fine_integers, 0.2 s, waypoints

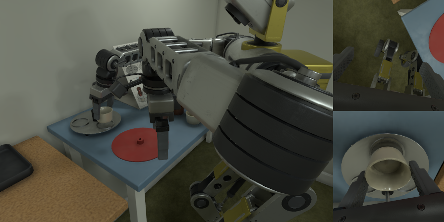R 547 -100 71, 23 -8 -97, 35 94 1, 67. L 310 210 171, 0 0 -100, 18 -98 0, 110. Base. Camera 276 634 463, 4 -89 -46, -100 -4 0
54695,-10034,7068,5206,28546,-552,6675,30963,20994,17118,-31274,-2798,30,11000,0,0,0

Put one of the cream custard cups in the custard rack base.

54599,-10037,6726,5204,28544,-553,6307,30958,20989,17123,-31273,-2796,29,11000,1,-1,0
